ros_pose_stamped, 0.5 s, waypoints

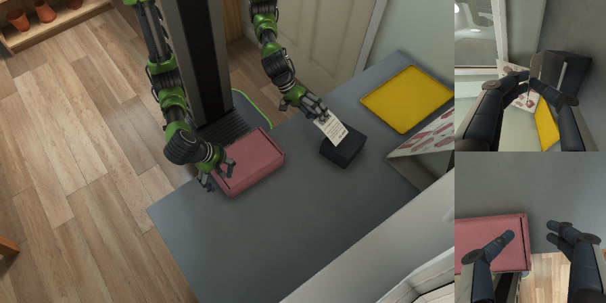R 549 -297 846, 17 0 -98, 0 -100 0, 52, tips 0 -35 145, 12 35 147, -12 34 147. L 569 105 874, 95 23 -23, -22 -5 -97, 0, tips 0 6 144, 12 -7 146, -12 -7 146. Base. Camera 1023 -474 1845, -47 22 -86, 55 83 -9
right_pose: {position: {x: 0.5493, y: -0.2971, z: 0.8461}, orientation: {x: 0.996, y: -0.001, z: 0.088, w: 0.002}}
right_gripper: {position: 0.0521}
right_thumb: {thumb_x: 0.0000, thumb_y: -0.0348, thumb_z: 0.1452}
right_index: {index_x: 0.0115, index_y: 0.0345, index_z: 0.1465}
right_middle: {middle_x: -0.0115, middle_y: 0.0341, middle_z: 0.1466}
left_pose: {position: {x: 0.5686, y: 0.1047, z: 0.8736}, orientation: {x: -0.614, y: 0.487, z: -0.384, w: 0.488}}
left_gripper: {position: 0.0000}
left_thumb: {thumb_x: 0.0000, thumb_y: 0.0058, thumb_z: 0.1435}
left_index: {index_x: 0.0115, index_y: -0.0074, index_z: 0.1458}
left_middle: {middle_x: -0.0115, middle_y: -0.0074, middle_z: 0.1458}
base: {forward: 0.0000, left: 0.0000, turn_left: 0.000}

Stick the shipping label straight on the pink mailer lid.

right_pose: {position: {x: 0.5490, y: -0.2972, z: 0.8463}, orientation: {x: 0.996, y: -0.001, z: 0.088, w: 0.002}}
right_thumb: {thumb_x: 0.0000, thumb_y: -0.0346, thumb_z: 0.1452}
right_index: {index_x: 0.0115, index_y: 0.0349, index_z: 0.1467}
right_middle: {middle_x: -0.0115, middle_y: 0.0344, middle_z: 0.1467}
left_pose: {position: {x: 0.5622, y: 0.0850, z: 0.8772}, orientation: {x: -0.614, y: 0.486, z: -0.384, w: 0.489}}
left_thumb: {thumb_x: 0.0000, thumb_y: -0.0001, thumb_z: 0.1408}
left_index: {index_x: 0.0115, index_y: -0.0018, index_z: 0.1437}
left_middle: {middle_x: -0.0115, middle_y: -0.0021, middle_z: 0.1434}
base: {forward: 0.0000, left: -0.0002, turn_left: 0.000}
